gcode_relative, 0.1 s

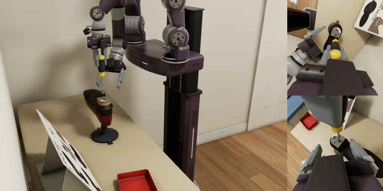R 342 46 277, 54 45 -71, 64 -77 0, 94. L 377 51 391, 1 1 -100, 100 6 1, 29. Base. Camera 897 1264 795, -48 -78 -40, -85 53 -1

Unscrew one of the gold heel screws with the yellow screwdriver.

T2 G91 G1 X2.4 Y6.9 Z-0.2 A-0.1 B-0.1 C-10.0 S0.0
